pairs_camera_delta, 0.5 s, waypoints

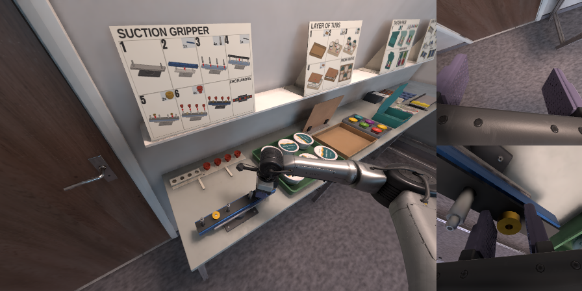R 174 184 600, 0 74 67, 27 -64 72, 37. L -471 296 67, -21 20 96, 97 12 19, 94. Base. Head -24 42. Camera 636, 0 -75 -67

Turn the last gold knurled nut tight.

R: position x=+0 y=+0 z=+0 rotation rx=+0.1 ry=-51.2 rz=-45.7 | L: position x=+0 y=+0 z=+0 | base forward=+0 left=+0 turn_left=+0.0 | head pan=+0.1 tilt=+0.0
